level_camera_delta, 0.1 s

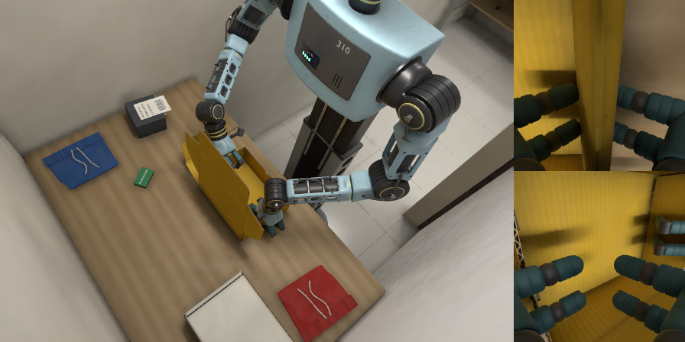R 42 1049 603, 36 80 -47, 50 -60 -63, 23, tips 19 -20 109, 19 19 109, -19 19 109, -19 -20 109. L 165 1112 448, 1 100 -2, 62 -2 -78, 19, tips 19 12 109, 19 -23 109, -19 -23 109, -19 10 110. Base. Camera 1129, 11 86 50, 99 -12 0

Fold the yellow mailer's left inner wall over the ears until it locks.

R500504500498499498501t500499501i500500500m500500500r500494504 L500500500500500500481t500488492i500518489m500518488r500486487
